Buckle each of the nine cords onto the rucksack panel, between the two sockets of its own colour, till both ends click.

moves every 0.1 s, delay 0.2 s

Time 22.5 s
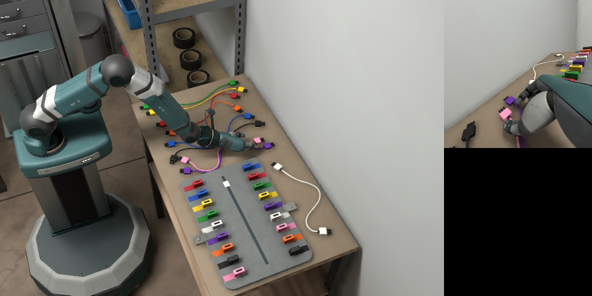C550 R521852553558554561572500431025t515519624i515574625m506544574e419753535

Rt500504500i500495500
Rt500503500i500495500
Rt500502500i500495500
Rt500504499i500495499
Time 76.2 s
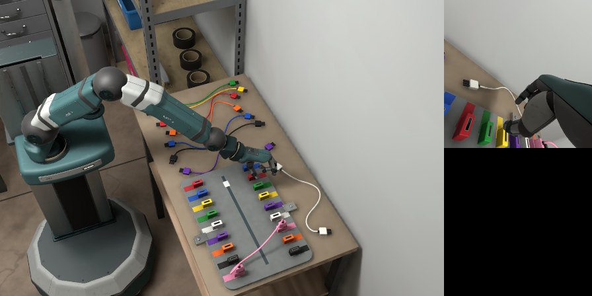C550 R533839505530595488595470502025t514519624i515574625m506543574e418747515

R490500537518507497500
R491502537518506497500
R491504538518506497500t500506500i500494500
R491505538518505498500t500512500i500488500
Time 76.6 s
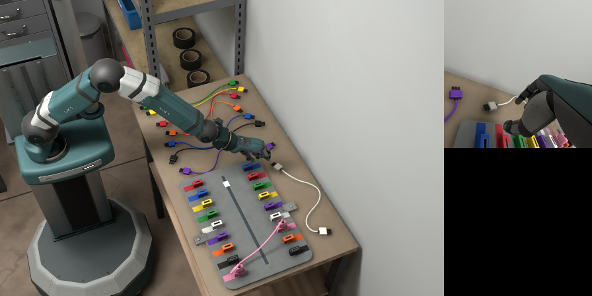C550 R529839522535593509593467483025t514519624i515574625m506543574e415744520

R491506538518505499500i500488500
R490508538518505499500t501511500i501488500
R491509537519505499500t501503499i501496499
R491510537519505499500t501513496i502486495m500500498
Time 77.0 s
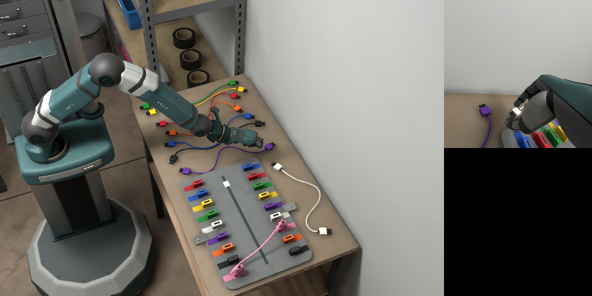C550 R525841539540586531590471467011t515529624i515565626m506543574e415744526

R491510538519504499500t500502500i500498500m500500501
R490510538518504500500t501510497i502490497m500500499
R491511537518503501500t502517493i503483493m500500497
R492512535518503501500t500499500i500501500m500500501
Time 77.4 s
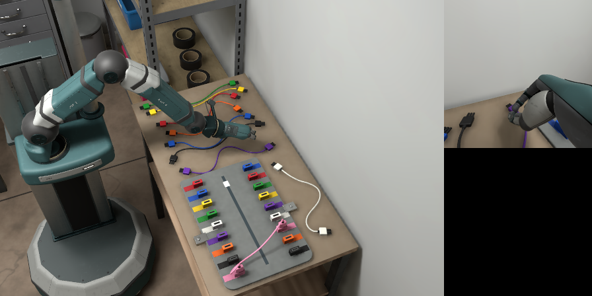C550 R522844555544574551586481453000t516539622i517553623m506544573e416746532

R492512532516503501500t500501500i499500500m500500497
R494511525512502501500t500494502i498507502m500500502
R496508517509501501500t500502500i499498500m500500499
R497504509t501511496i502489496m500500498
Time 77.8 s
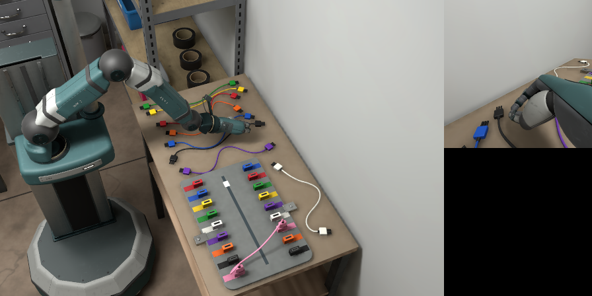C550 R518849571546560566584495446000t516540622i517553623m506543573e419750538

Rt502519492i503481491
Rt500499501i500502501m500500502
R500500500t500497501i498504501m500500501
R500501502t499495502i496506502m500500503
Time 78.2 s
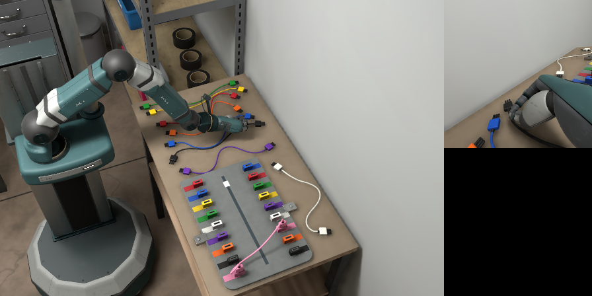C550 R517851576546554570584500445000t516541622i518551623m506544570e420752540

R500502509500499500500t499496501i498505501m500500502
R500504516500497500500i499504501
R500509521500497500500
R500513523500496500500
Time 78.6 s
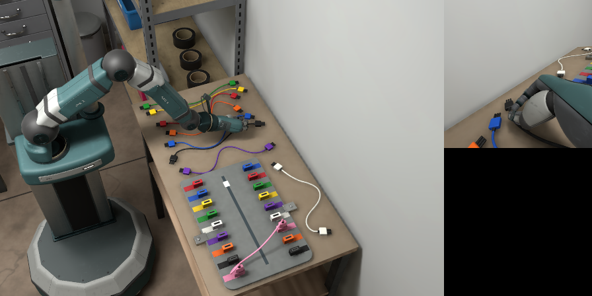C550 R517851577545554571584500446000t515537624i516556625m506543573e420753541

R500515515
R499515505
R499509496
R498503491500501500500
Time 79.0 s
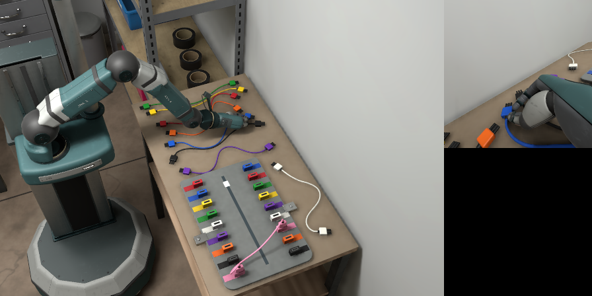C550 R517857586542555572586500450000t515536624i516558625m506544574e422758545

R497501487500502500500
R498500485500502500500
R499500483500503500500t499500501
R499500482500503500500
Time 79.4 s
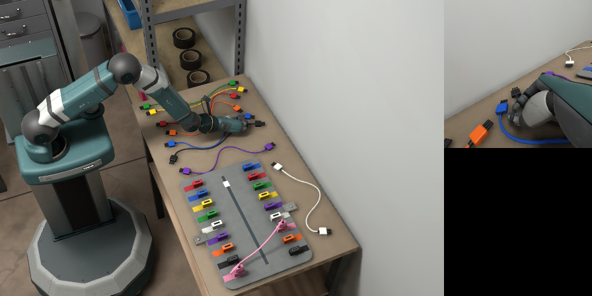C550 R516859582543555572586500448000t516536624i516558625m506544574e423759544

R500500482500503500500
R502500482500503500500t499501500i500499500
R503500483500503500500
R504500485500502500500
